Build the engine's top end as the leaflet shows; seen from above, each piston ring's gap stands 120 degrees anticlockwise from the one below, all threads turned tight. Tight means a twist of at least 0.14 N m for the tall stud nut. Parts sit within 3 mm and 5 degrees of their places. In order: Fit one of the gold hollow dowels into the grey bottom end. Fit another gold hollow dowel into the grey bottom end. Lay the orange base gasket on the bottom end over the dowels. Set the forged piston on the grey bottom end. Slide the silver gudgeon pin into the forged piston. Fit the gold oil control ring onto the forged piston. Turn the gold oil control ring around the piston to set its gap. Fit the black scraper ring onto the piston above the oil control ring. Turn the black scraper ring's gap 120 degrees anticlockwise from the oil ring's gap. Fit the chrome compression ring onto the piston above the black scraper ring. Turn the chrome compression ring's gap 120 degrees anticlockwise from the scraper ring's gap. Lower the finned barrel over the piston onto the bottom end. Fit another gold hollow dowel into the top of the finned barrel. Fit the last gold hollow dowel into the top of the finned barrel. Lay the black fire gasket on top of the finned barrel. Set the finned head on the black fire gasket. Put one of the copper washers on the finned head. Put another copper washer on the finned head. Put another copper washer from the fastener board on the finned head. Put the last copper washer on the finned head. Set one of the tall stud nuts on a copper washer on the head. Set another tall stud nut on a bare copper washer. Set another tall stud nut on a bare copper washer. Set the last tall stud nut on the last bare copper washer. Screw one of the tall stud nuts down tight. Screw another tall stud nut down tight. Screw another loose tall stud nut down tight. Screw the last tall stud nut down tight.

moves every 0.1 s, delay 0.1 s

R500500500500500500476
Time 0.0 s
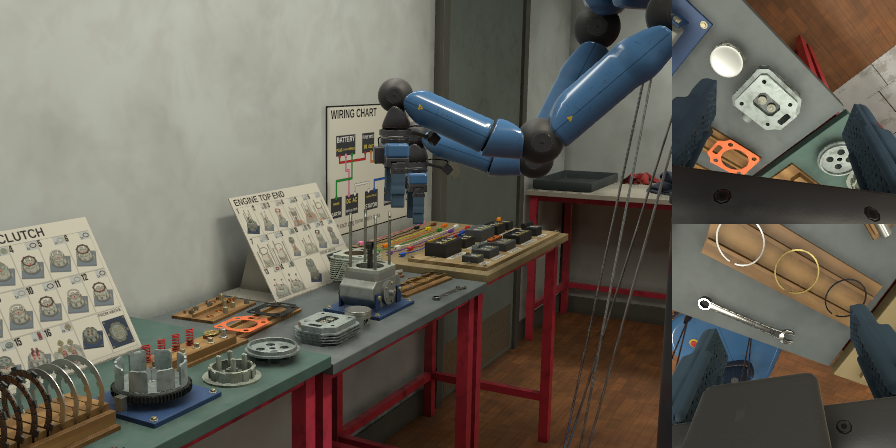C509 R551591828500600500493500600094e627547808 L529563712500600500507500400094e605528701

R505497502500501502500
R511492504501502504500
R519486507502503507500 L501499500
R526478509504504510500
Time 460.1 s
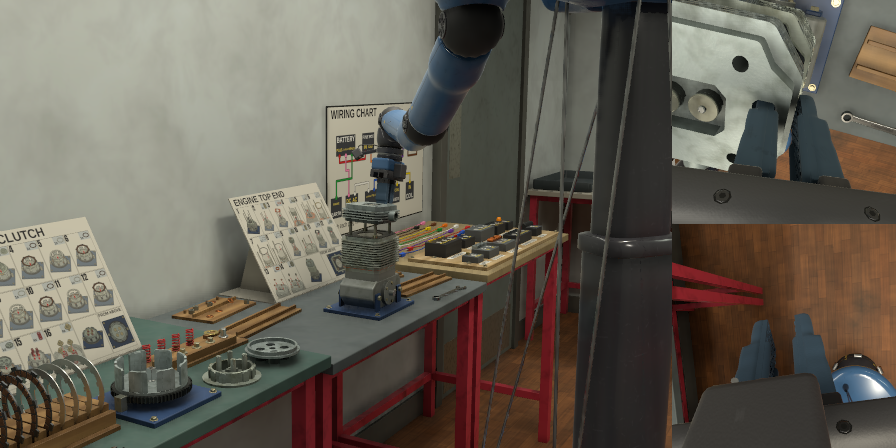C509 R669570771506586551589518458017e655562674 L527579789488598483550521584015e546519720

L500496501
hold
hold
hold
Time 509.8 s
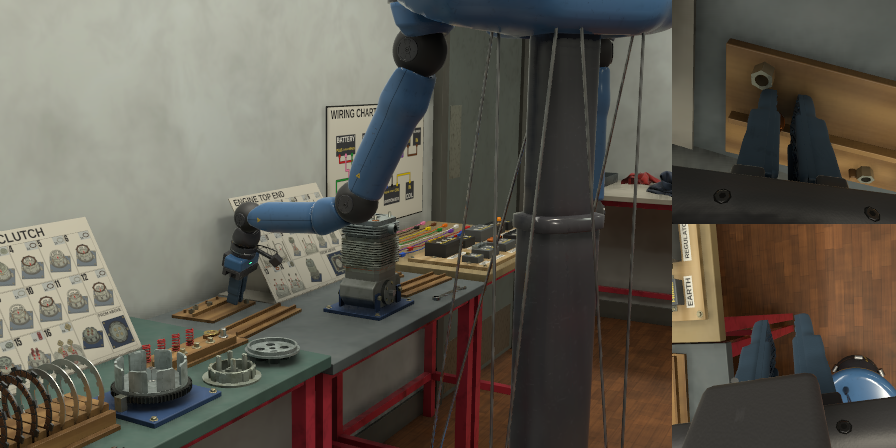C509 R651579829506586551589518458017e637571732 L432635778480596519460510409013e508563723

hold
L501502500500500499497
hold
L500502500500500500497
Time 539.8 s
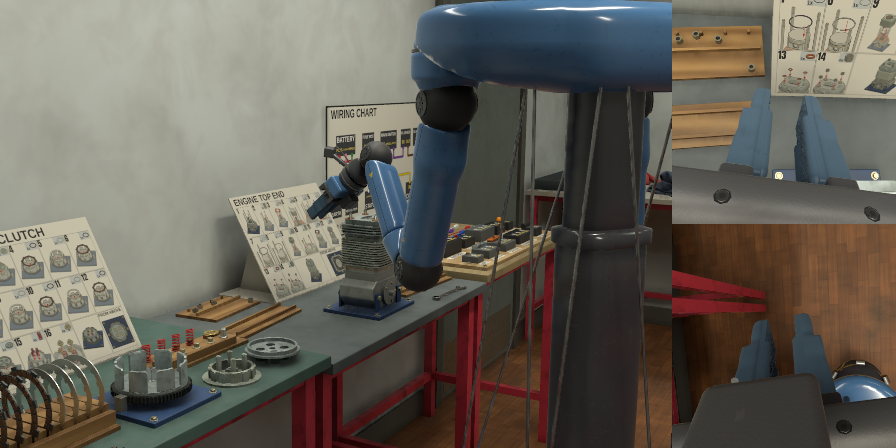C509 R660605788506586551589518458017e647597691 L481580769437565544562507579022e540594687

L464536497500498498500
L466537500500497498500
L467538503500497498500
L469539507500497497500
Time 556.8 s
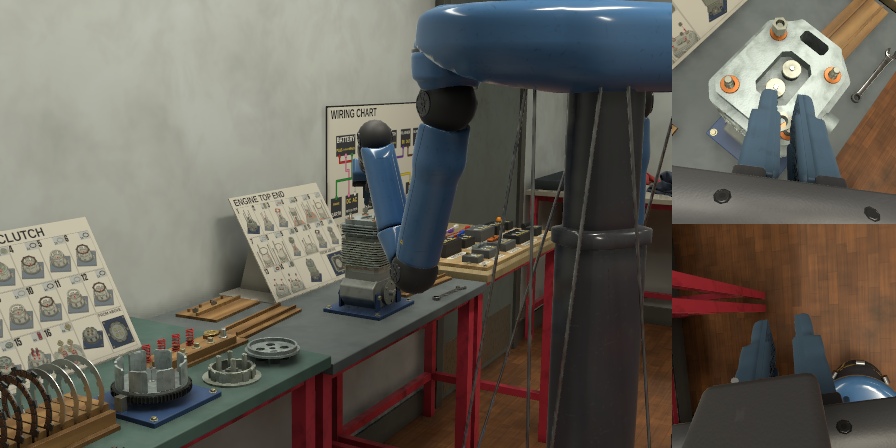C509 R660605788506586551589518458017e647597691 L520569765500571570600501499012e539594684

L500510500
hold
hold
R500500500
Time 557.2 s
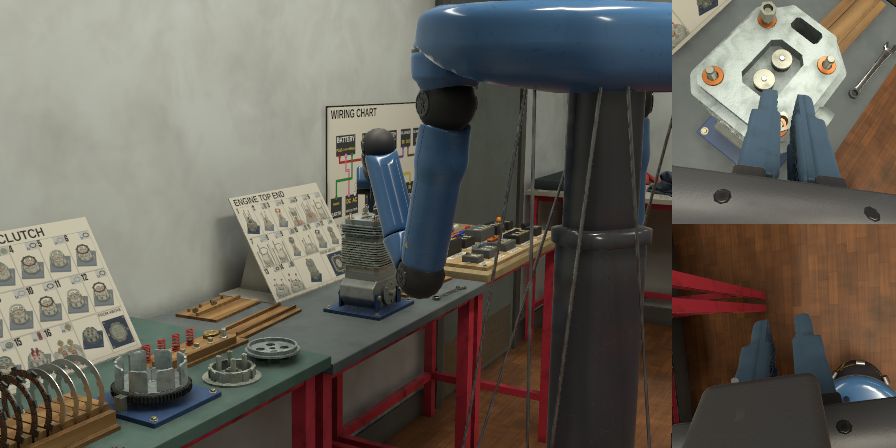C509 R660605788506586551589518458017e647597691 L521573765501571570600501498012e541595680

L500500500
L500503500
L500506500
L500507500
L500506500
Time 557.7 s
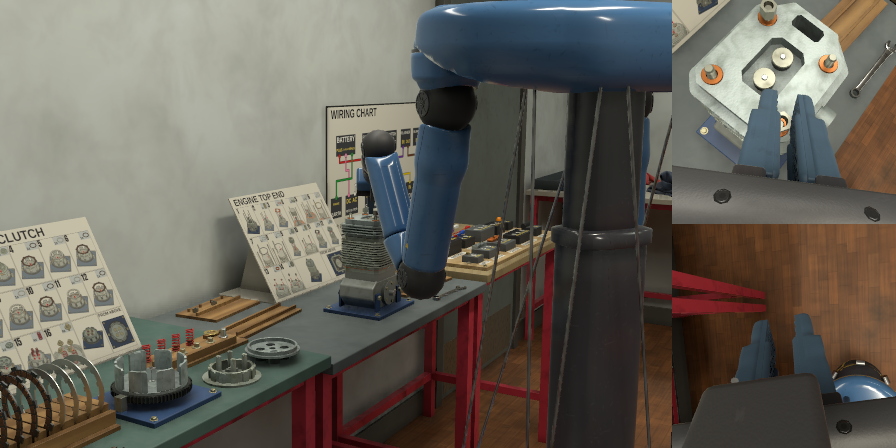C509 R660605788506586551589518458017e647597691 L521574765501571570600501498012e541596679

L500503500
L500501500
hold
hold
L500500500
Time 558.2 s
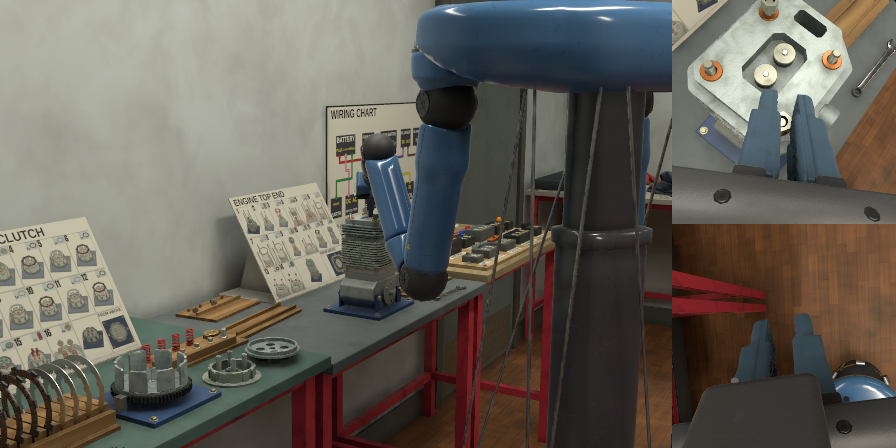C509 R660605788506586551589518458017e647597691 L521576765501571571600501498012e542596678

hold
hold
hold
L500500500500500500510
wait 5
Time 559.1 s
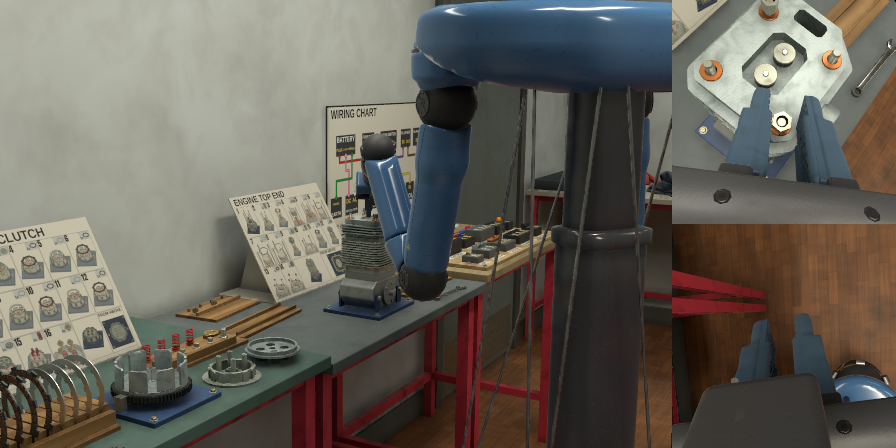C509 R660605788506586551589518458017e647597691 L521576765501571570600500498022e542596678

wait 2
L499491500500498499500
L496484499500495499500
L483487497501491500500
L468495495501488500500
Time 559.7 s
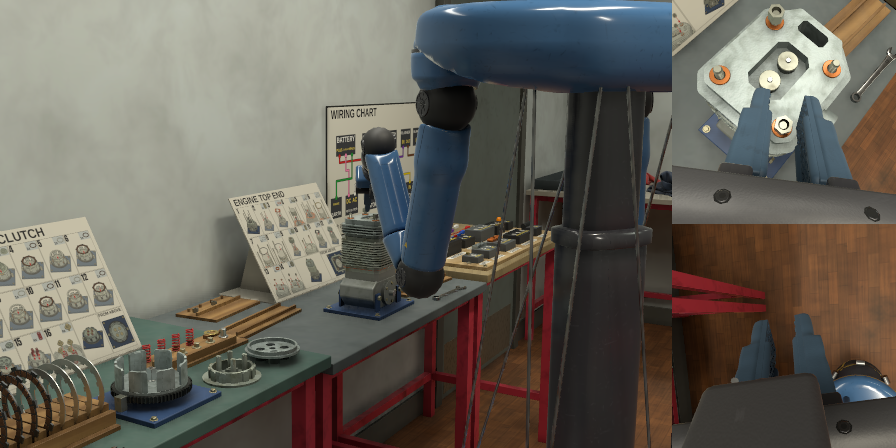C509 R660605788506586551589518458017e647597691 L520572765499571571600500502022e541595681

L456505493501487499500
L449514492500487498500
L448519492500487498500
L449521492501489499500
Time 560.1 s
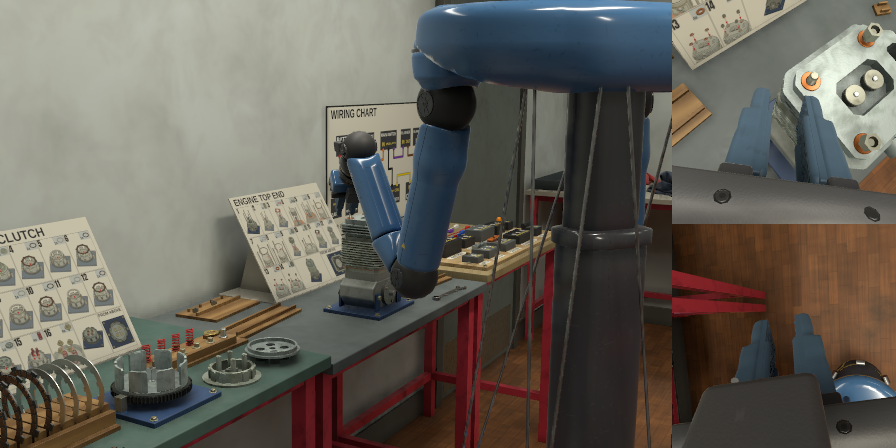C509 R660605788506586551589518458017e647597691 L499575761486570570597497523022e538595679

L450522492501490499500
L450523493500491500500
L450524493500492501500
L450526494500492501500
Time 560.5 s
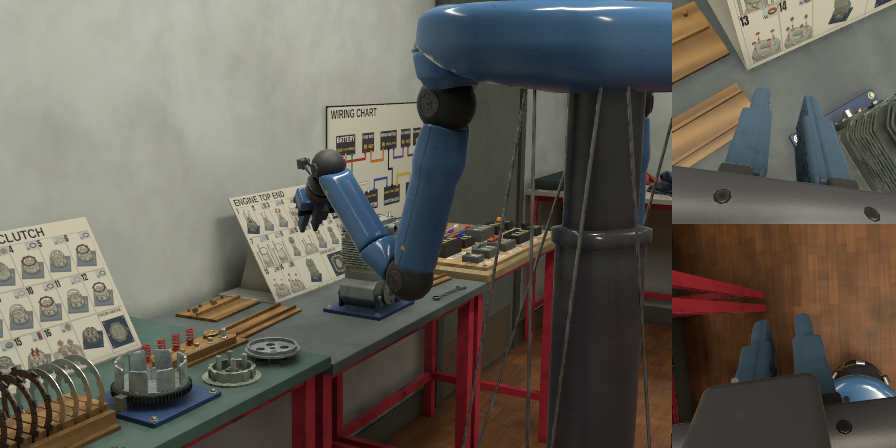C509 R660605788506586551589518458017e647597691 L477585758477570567593496537022e535595676

L451526494500492500500
L452527494499492500500
L452527495499491501500
L452528496500491501500
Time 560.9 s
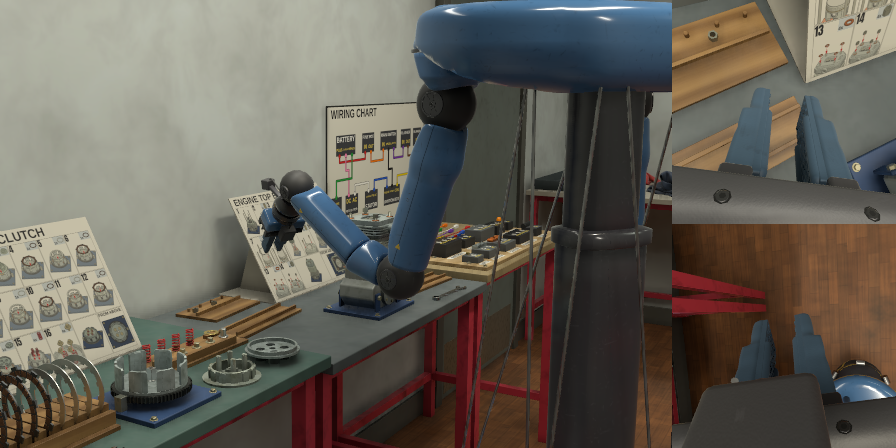C509 R660605788506586551589518458017e647597691 L455597755469571564588496548022e530595676

L452529496500492501500
L453529497499492501500
L454530498499491501500
L455531499499491501500
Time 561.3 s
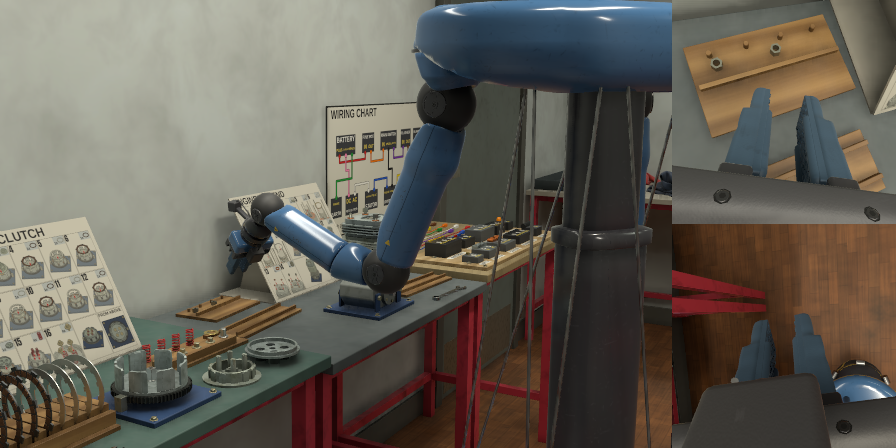C509 R660605788506586551589518458017e647597691 L434610753460571559581497559022e523592678

L458531501499490502500
L464529503499490502500
L475522504499492501500
L485515504499494501500
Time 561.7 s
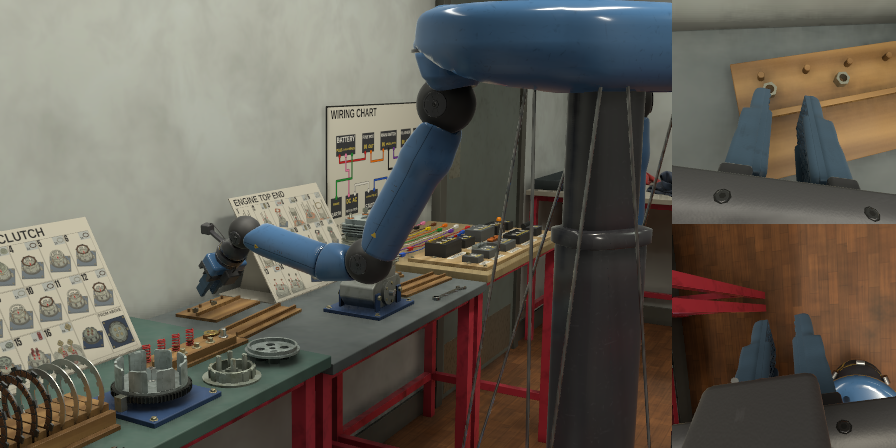C509 R660605788506586551589518458017e647597691 L416623754452571551572499570022e514588682

L493507503499496501500
hold
L501500501
hold
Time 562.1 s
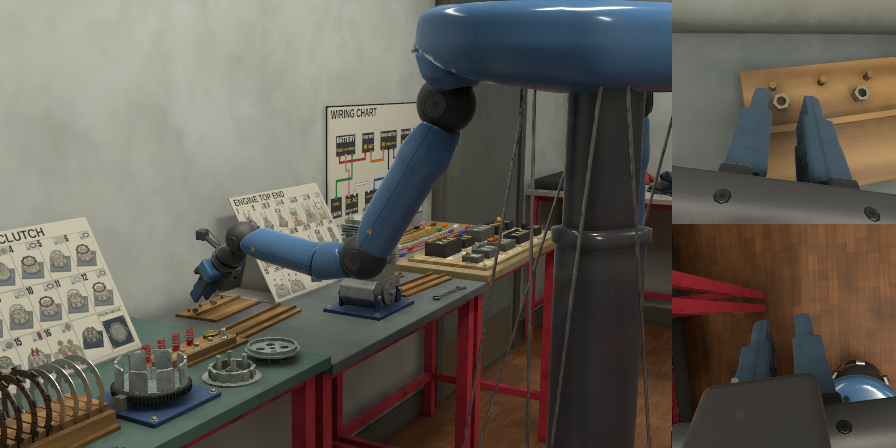C509 R660605788506586551589518458017e647597691 L414626754449571548568500573022e512586684

hold
hold
L495504504
L490509509
L490511510
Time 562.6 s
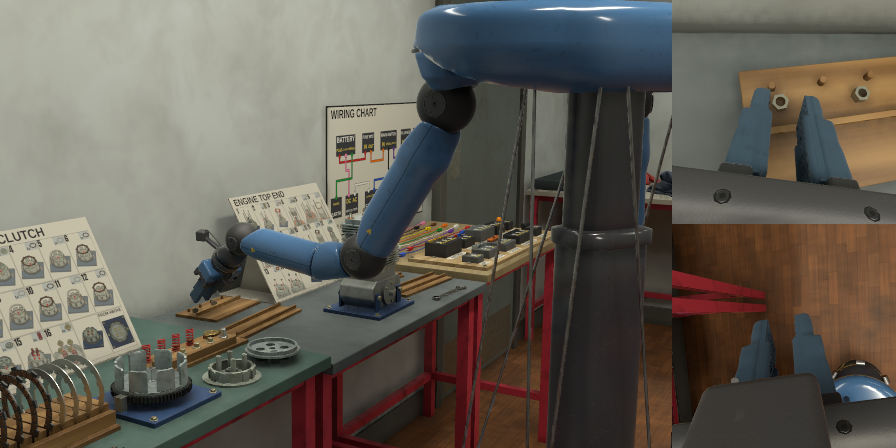C509 R660605788506586551589518458017e647597691 L413627755449571548568500573022e511586685

L493511507501500500500
L495511504
L498510501
L500505500
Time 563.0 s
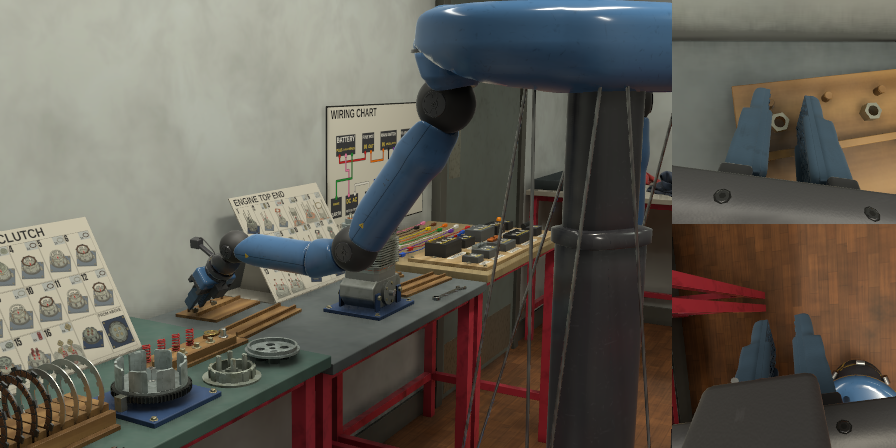C509 R660605788506586551589518458017e647597691 L409632759449571549569499573022e507582688

hold
L500500500
L500500500500500500478
hold
hold
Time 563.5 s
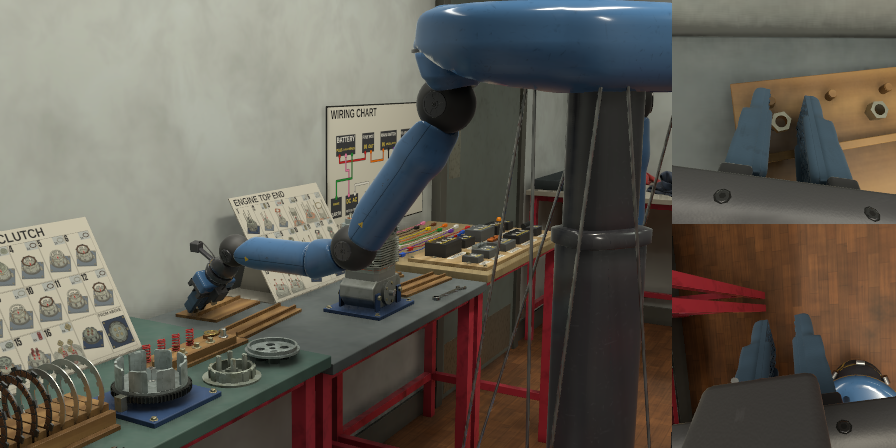C509 R660605788506586551589518458017e647597691 L409634759449570549569499573022e507582688

L500499500
hold
hold
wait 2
L500489500
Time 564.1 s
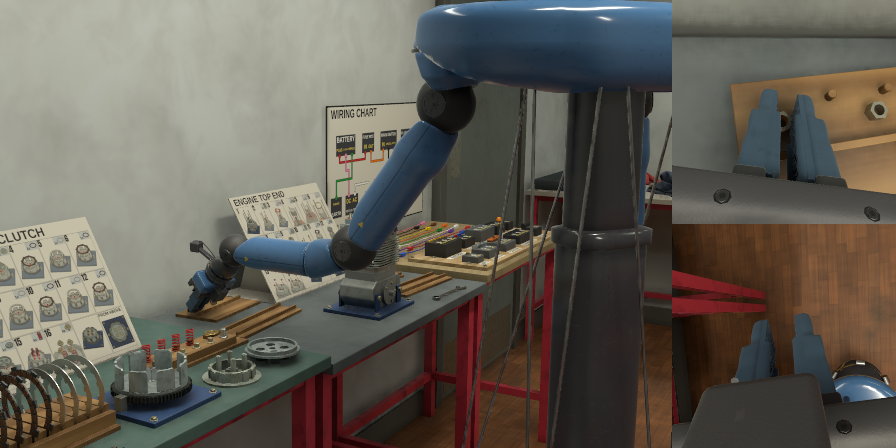C509 R660605788506586551589518458017e647597691 L409634759449570549569499573012e507582688

L502477499500501500500
L512469498500504499500
L524464498501508499500
L534461500502510499500
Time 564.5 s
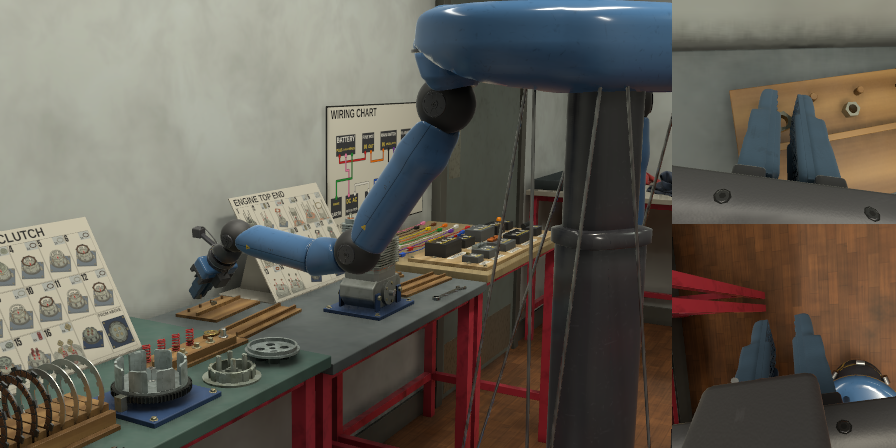C509 R660605788506586551589518458017e647597691 L413623758451571551572499570012e509584687

L541460502502510498500
L544462505501509498500
L545464506501509499500
L546465507501509499500
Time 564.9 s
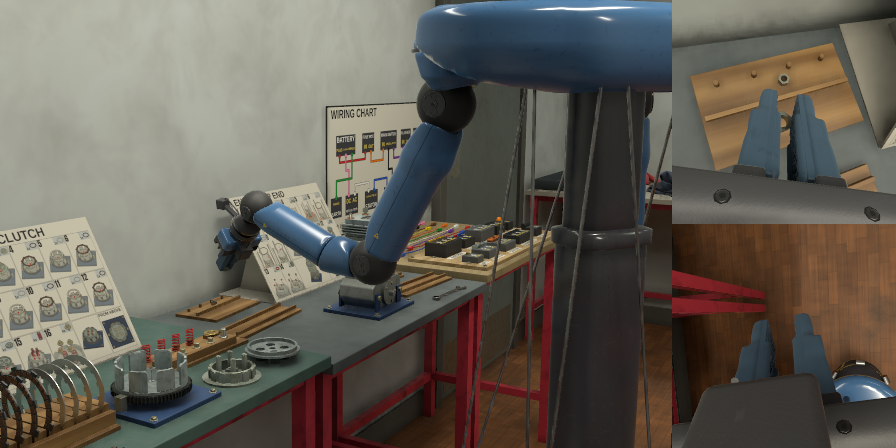C509 R660605788506586551589518458017e647597691 L431606759460570559581496559012e516589683

L547466507501509499500
L548467507501509499500
L548468508501508499500
L549469509500509499500
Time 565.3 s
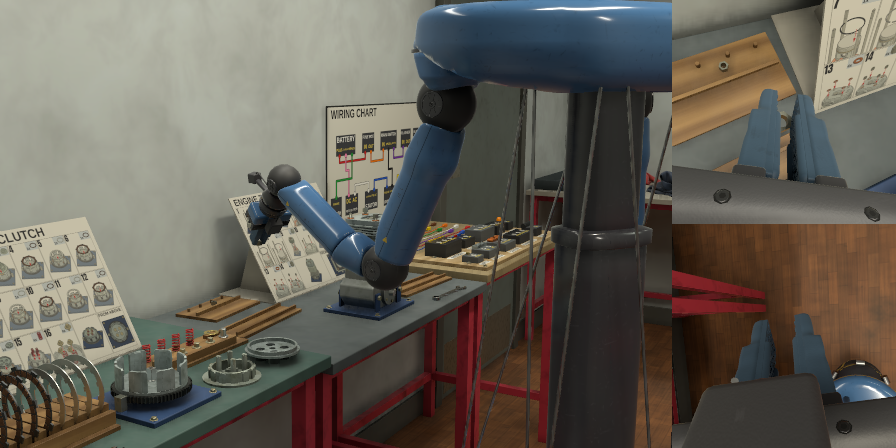C509 R660605788506586551589518458017e647597691 L451591763468569565587495548012e523591682

L550470509500510499500
L550471510500510499500
L551472510500510500500
L552473510500511500500
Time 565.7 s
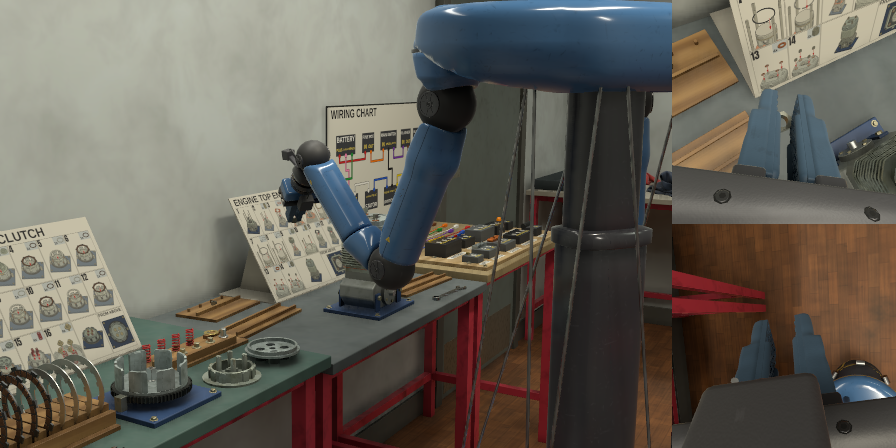C509 R660605788506586551589518458017e647597691 L473577767478570568593495535012e526592684

L553476511500512500500
L552481511500514501500
L549486511499516502500
L539496509499516502500
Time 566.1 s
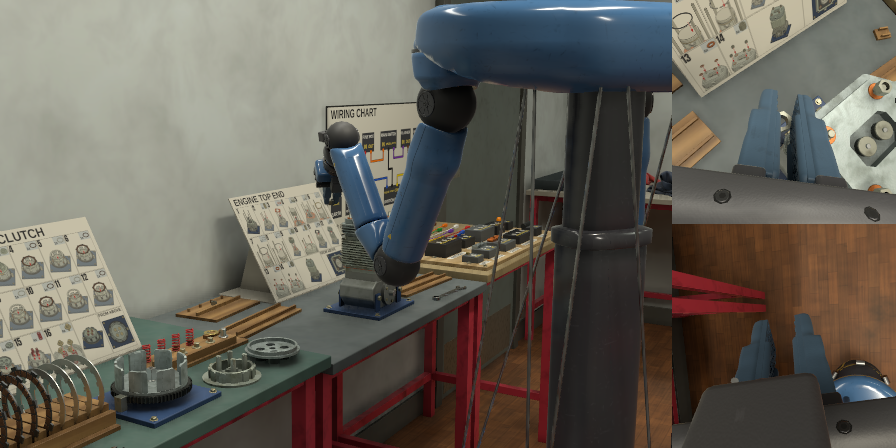C509 R660605788506586551589518458017e647597691 L493569771488569571598496520012e529591689

L526506506499515502500
L513513503499510502500
L504515501500505501500
L501510500
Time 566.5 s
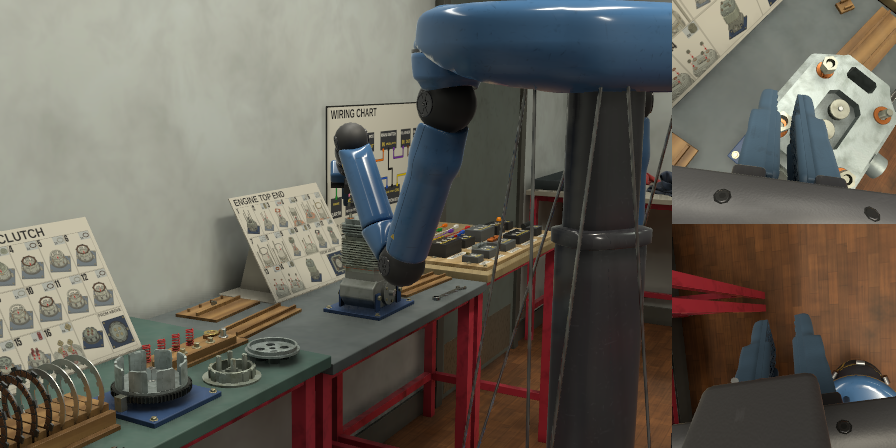C509 R660605788506586551589518458017e647597691 L506571774501571571600500499012e532591690

hold
hold
L500502502
L501504502
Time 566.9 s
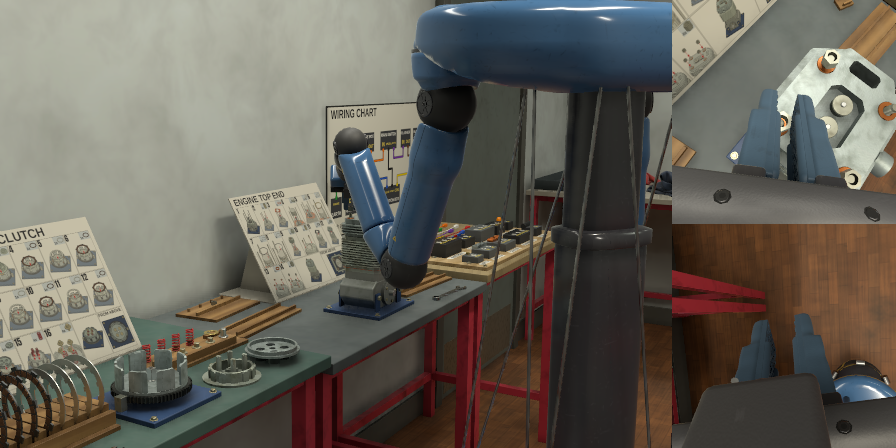C509 R660605788506586551589518458017e647597691 L506573774501570571600500498012e533592688

L501503501
L500501500
L500504500
L500507500
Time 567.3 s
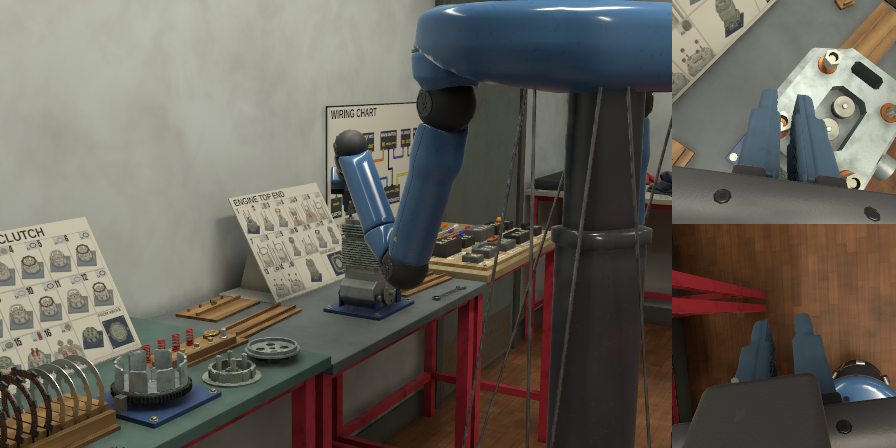C509 R660605788506586551589518458017e647597691 L506574774501570571600500498012e533592687

L500506500
L500503501
hold
hold
L500500500
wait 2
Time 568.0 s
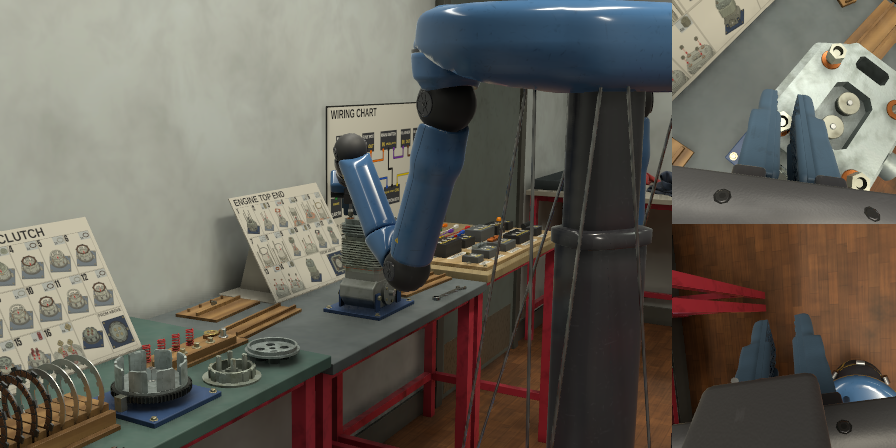C509 R660605788506586551589518458017e647597691 L506576774501570571600500498012e534593686

hold
L500500501500500500510
hold
hold
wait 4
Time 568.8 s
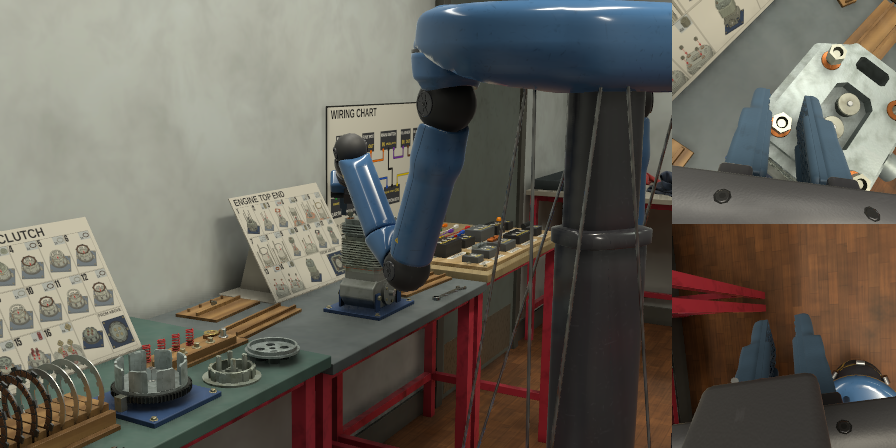C509 R660605788506586551589518458017e647597691 L506576774501570571600500498022e534593686

hold
hold
L501489499
L500479500500499500500
L493480500500495499500
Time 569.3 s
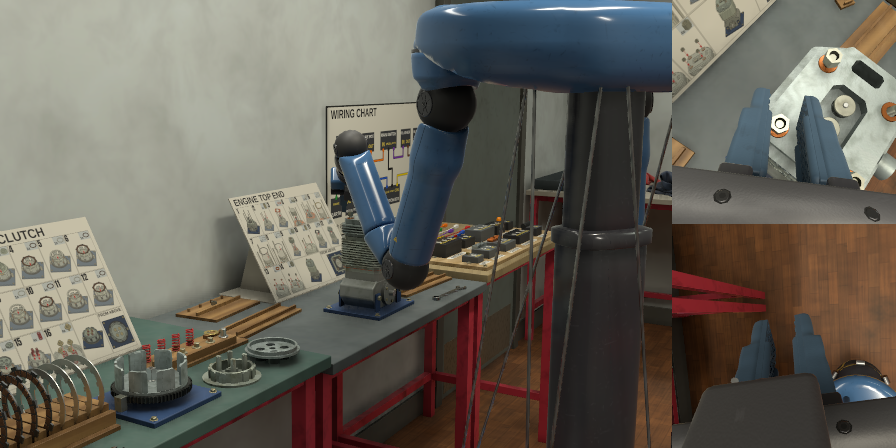C509 R660605788506586551589518458017e647597691 L506573774501570571600500498022e534592687

L483487498501490497500
L469500495501488497500
L458513494501489499500
L453522494501490499500
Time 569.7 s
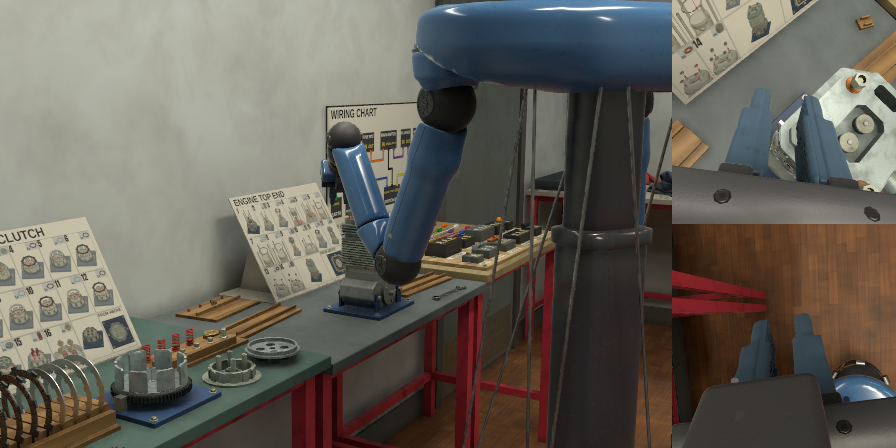C509 R660605788506586551589518458017e647597691 L498569773494570571599497511022e530591690

L452526494500491499500
L453528495500492500500
L454530496500492501500
L454531495500492500500
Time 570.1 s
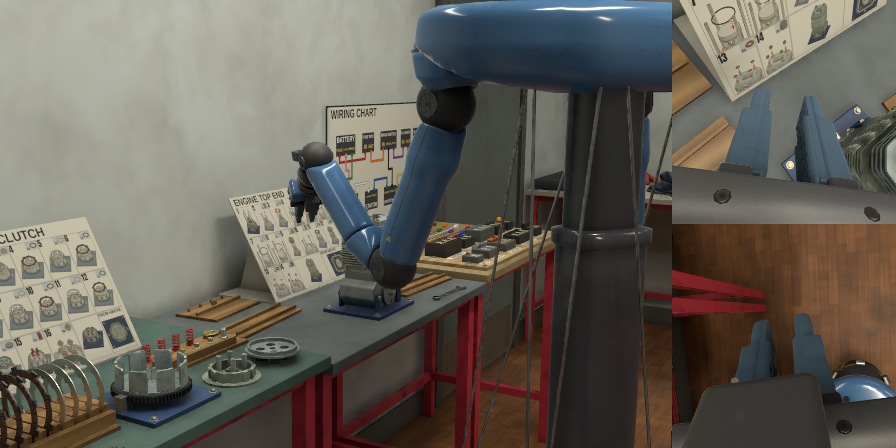C509 R660605788506586551589518458017e647597691 L475582770485569570597496526022e527592685

L454531496500493500500
L455532497500493501500
L456533497500493501500
L456533498499493501500
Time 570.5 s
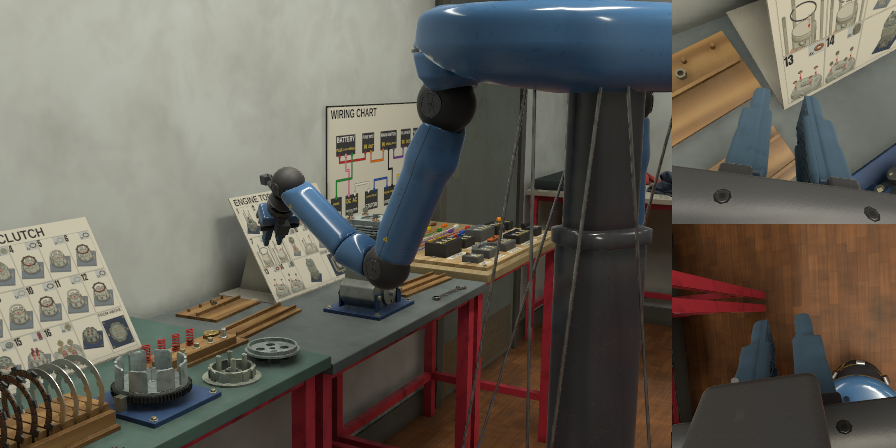C509 R660605788506586551589518458017e647597691 L455596769477570568593496536022e524591683

L457534499499492501500
L458535500499492501500
L459536502499492502500
L462535504499492502500
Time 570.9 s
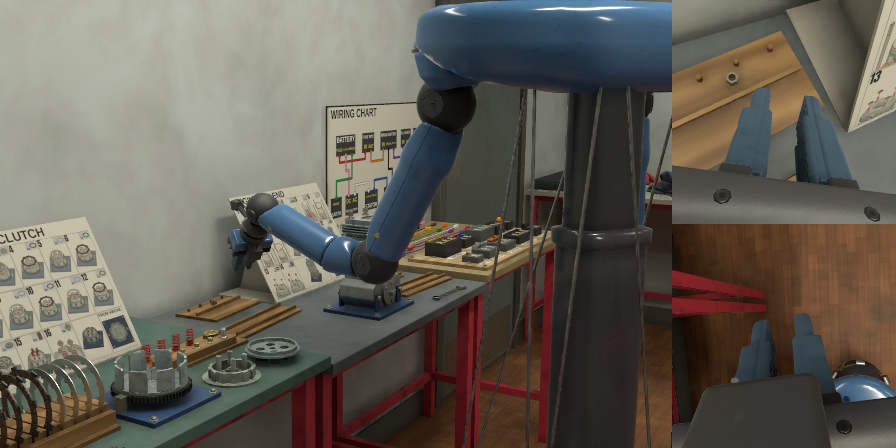C509 R660605788506586551589518458017e647597691 L435612768469570564589497546022e518589684

L467532505499492502500
L477525506498493501500
L487517506498495501500
L495507505500497501500
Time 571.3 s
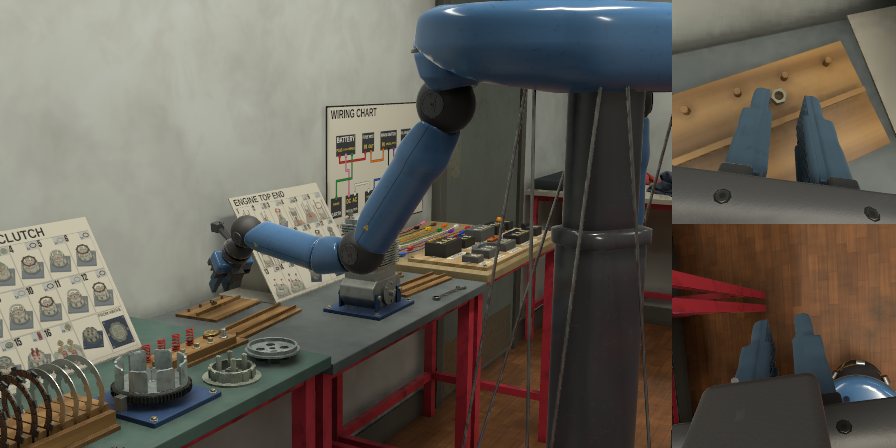C509 R660605788506586551589518458017e647597691 L422625770461571559583499556022e511584689

L499501502500499501500
hold
hold
L496505506
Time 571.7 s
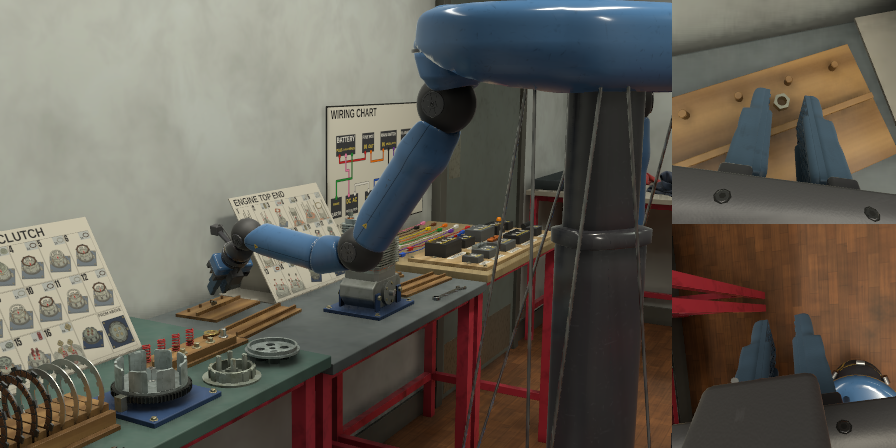C509 R660605788506586551589518458017e647597691 L422626771460571558582500557022e510583690

L493510511
L493512511
L494512509
L496511505
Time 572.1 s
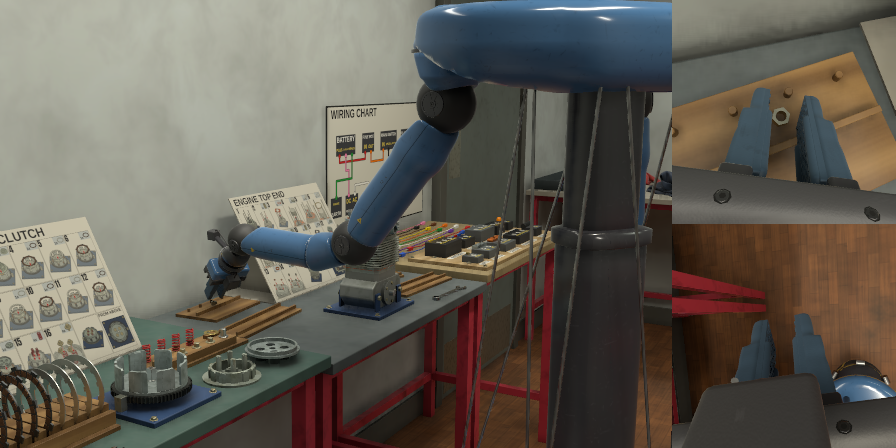C509 R660605788506586551589518458017e647597691 L419630775460571558582500557022e507580693

L499510502
L500505500
hold
L500500500
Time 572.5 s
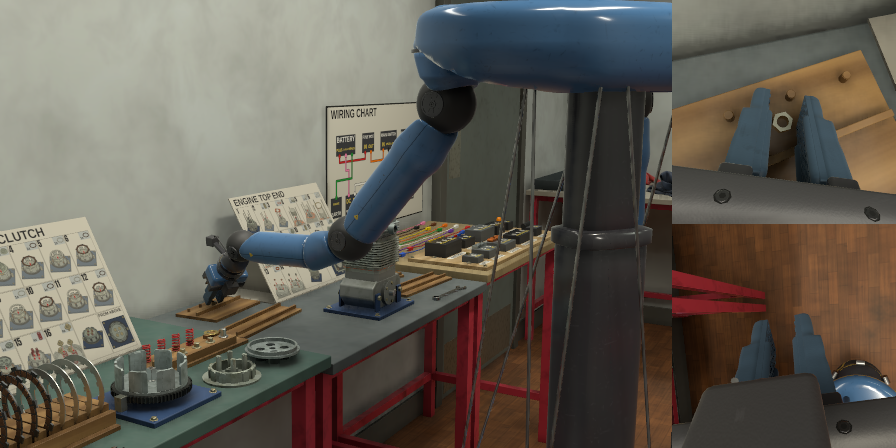C509 R660605788506586551589518458017e647597691 L418634776460571558582500557022e505578695

L500500500501500500478
hold
hold
hold
hold
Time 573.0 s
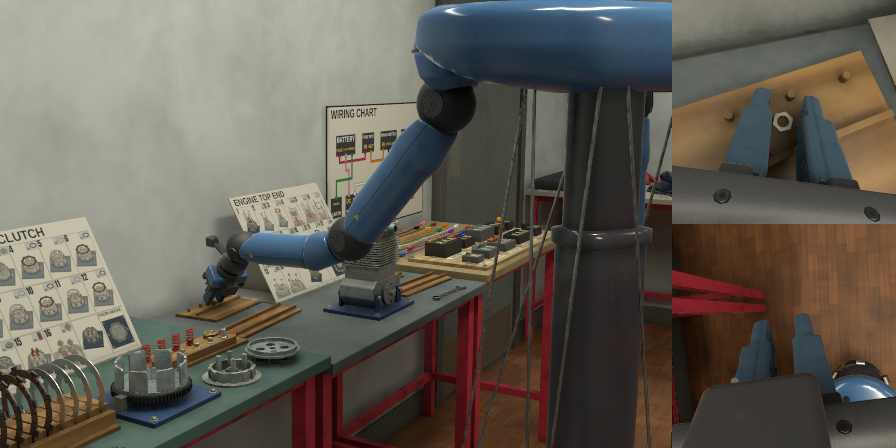C509 R660605788506586551589518458017e647597691 L418634776460570559582500557022e505579694

hold
hold
hold
L500492500
L500485500
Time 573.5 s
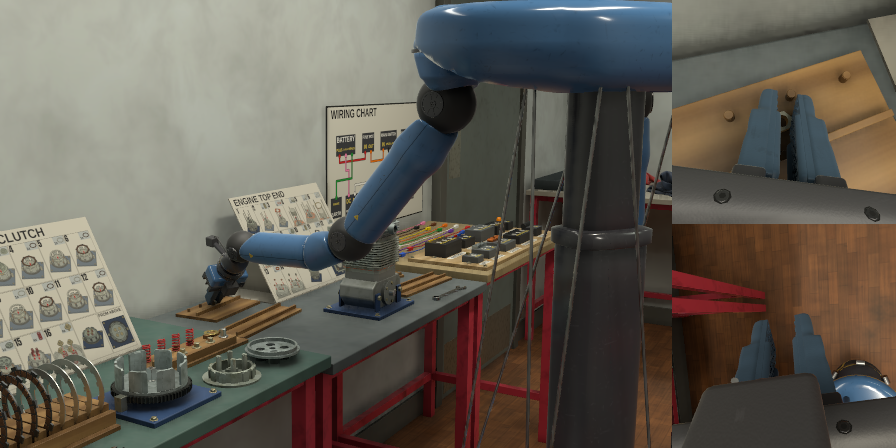C509 R660605788506586551589518458017e647597691 L418634776460570559582500557012e505579694

L500486500
L500491500
L500496500
hold
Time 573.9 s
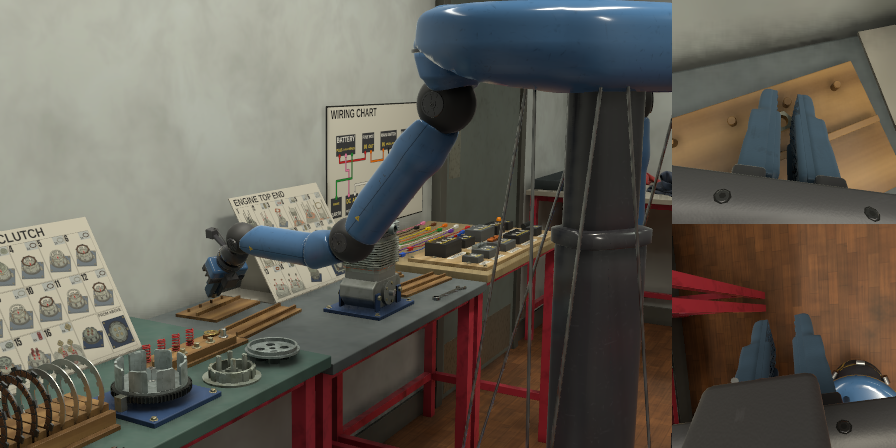C509 R660605788506586551589518458017e647597691 L418628776460570558582500557012e506579694

hold
R500498500 L500498500
R500493500e500494500 L500493500e500493501
R500487500e500486499 L501486500e500486501
R500481500e500481499 L500480500e500480501
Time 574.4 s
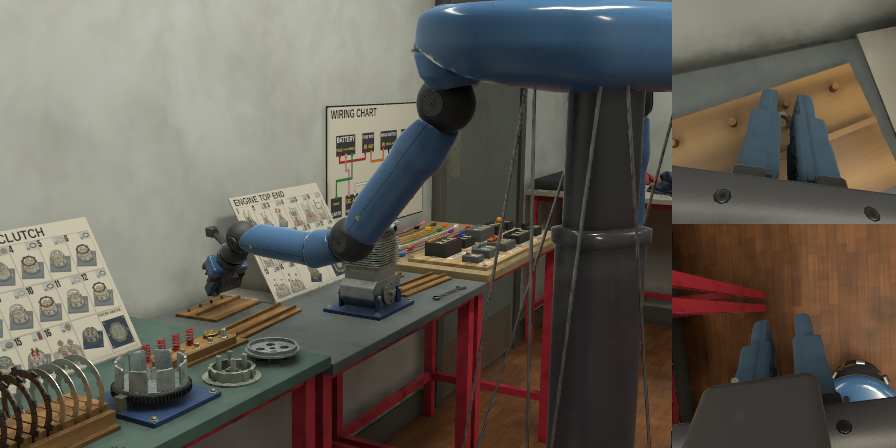C509 R660604788506586551589518458017e647596691 L418627776460570558582500557012e506578694

R500476499e500480502 L500476500e500479500
R500474499e500480503 L500474500e500479500
R500477500e500480502 L501476500e500480500
R501479501e500480501 L501479500e500480500
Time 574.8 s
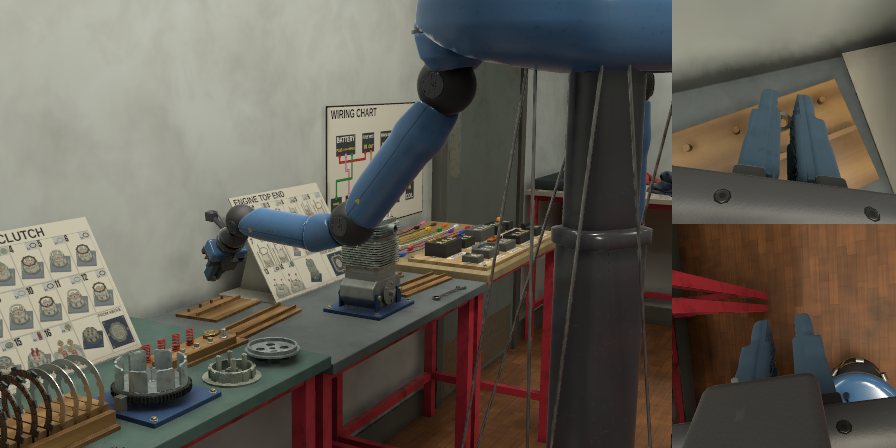C509 R660594788506586551589518458017e647587692 L418617776460570559582500557012e506569694

R501480500e500480500 L500480500e500479500
R500480500e500480499 L500481500e500479500
R500481500e500480499 L500481499e500479500
R500480500e500480499 L500480499e500479500
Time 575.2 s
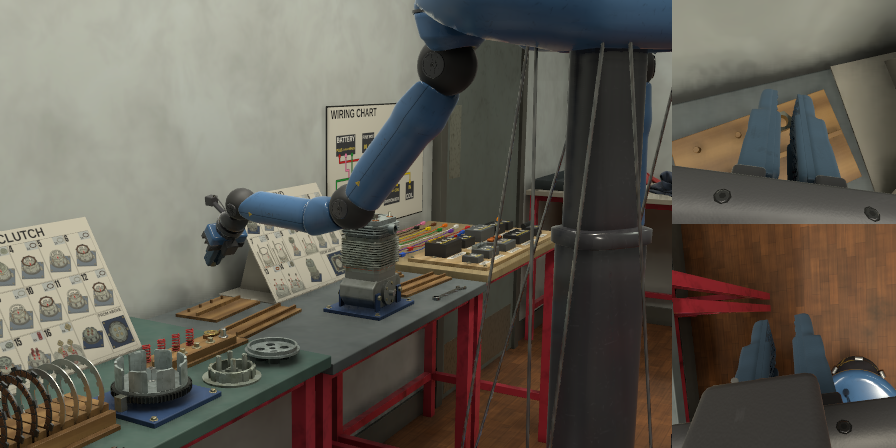C509 R660584788506586551589518458017e647578692 L418607776460570558582500557012e506560694

R500479499e500480500 L500478500e500479500
R500480500e500480499 L500480500e500479501
R500481500e500480499 L500481500e500479501
R500483500e500480497 L500483500e500479501
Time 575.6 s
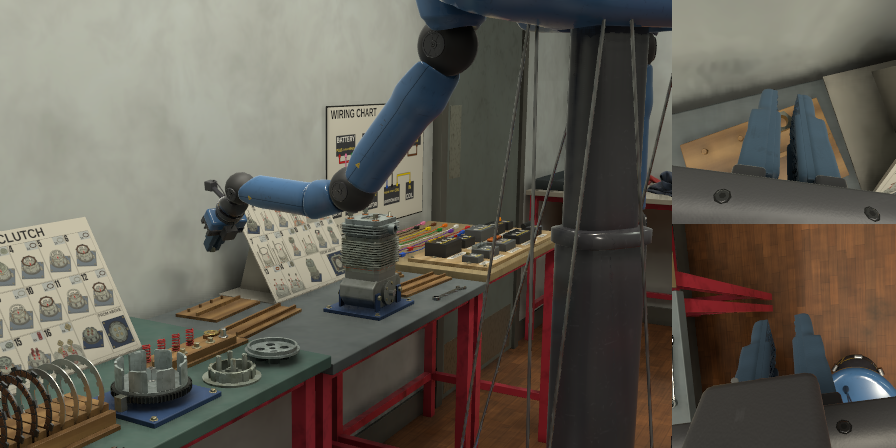C509 R660575788506586551589518458017e647569692 L418598776460570558582500557012e506551694

R500488500e499482496 L500488500e499482501
hold
hold
hold
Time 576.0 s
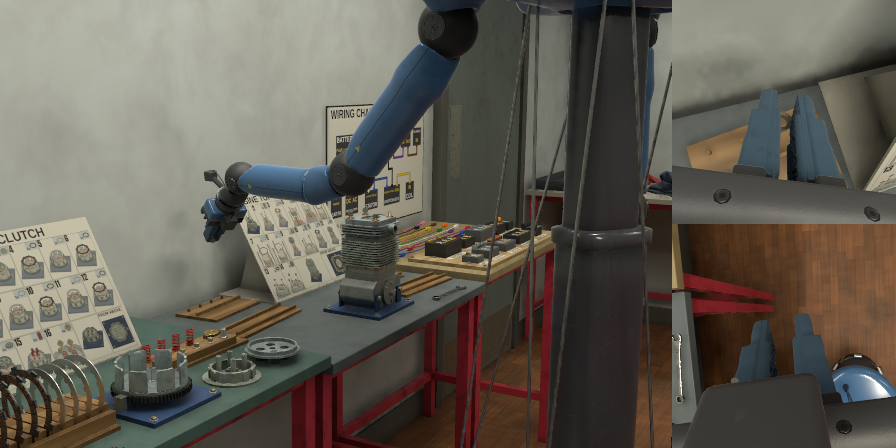C509 R660570788506586551589518458017e647562691 L418593776460570558582500557012e506544694

hold
hold
L508493500500505499500
L518487501499510498500
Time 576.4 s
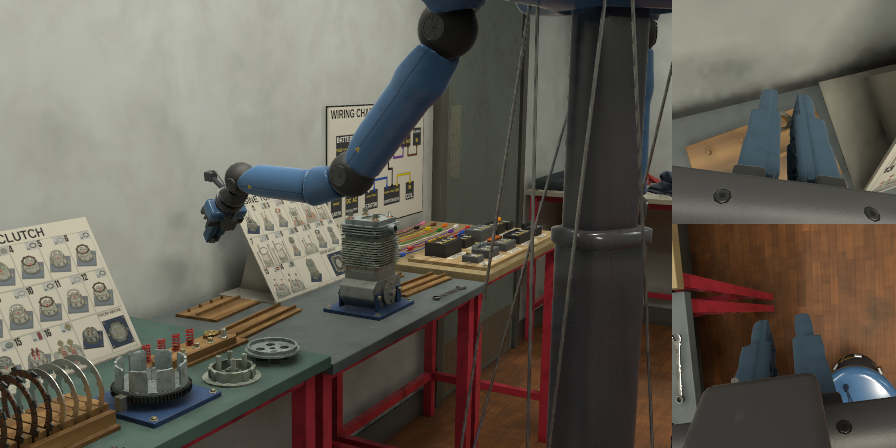C509 R660570788506586551589518458017e647562691 L418593776460570558582500557012e506544694

L531483501499513498500
L544481501500516498500
L552480502500517498500
L556480502500517498500
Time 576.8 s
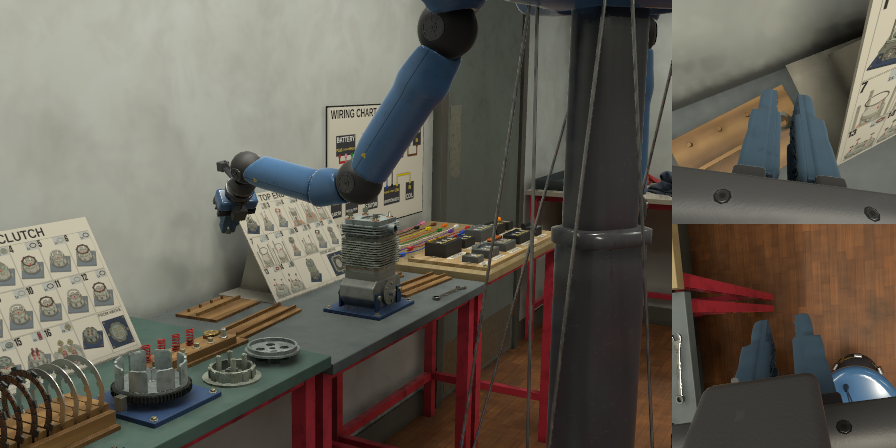C509 R660570788506586551589518458017e647562691 L431587777473572564591498540012e511549691

L558482501500517498500
L559483501500518499500
L559484502500518499500
L559485502500518499500
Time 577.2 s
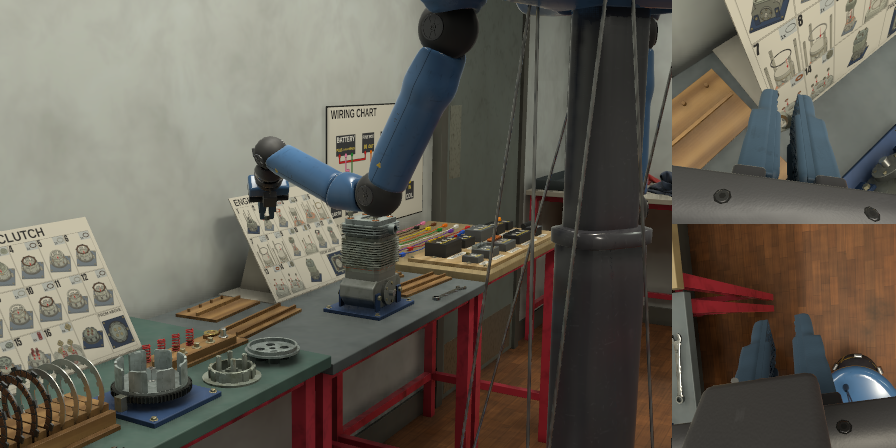C509 R660570788506586551589518458017e647562691 L456578777492572569599497516012e520554686

L559486501501518499500
L560486501501518499500
L560488501500518499500
L560489501500518500500
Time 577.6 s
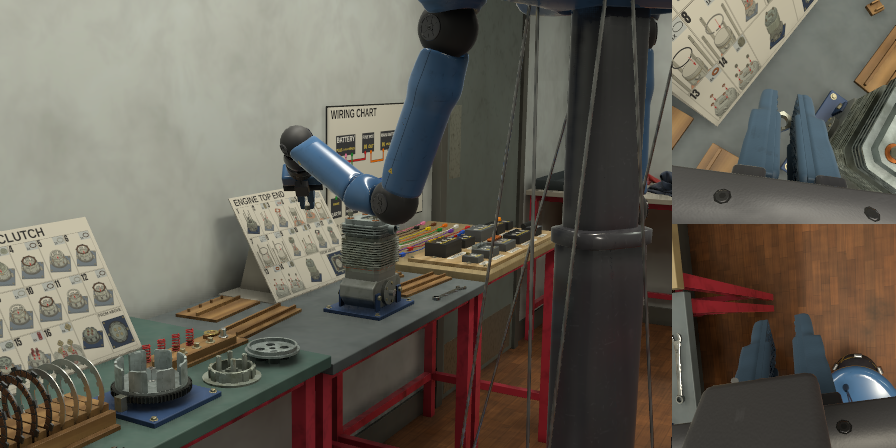C509 R660570788506586551589518458017e647562691 L483572778510572569599496489012e528557683

L560489502501518500500
L560491502501517500500
L559494502501517500500
L556497502501517501500
